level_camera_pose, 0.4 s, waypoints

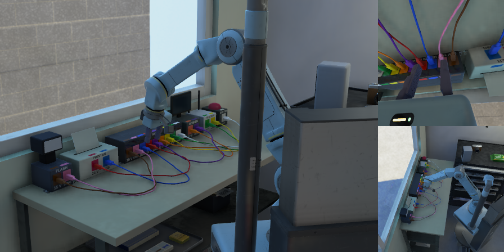R -129 558 1660, -20 97 16, -62 0 -79, 40. Base. Camera 651, 0 29 96, 100 -1 0
R468639665480597516438500421040 B500500500

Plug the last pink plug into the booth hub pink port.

R482630654480597516438500421040
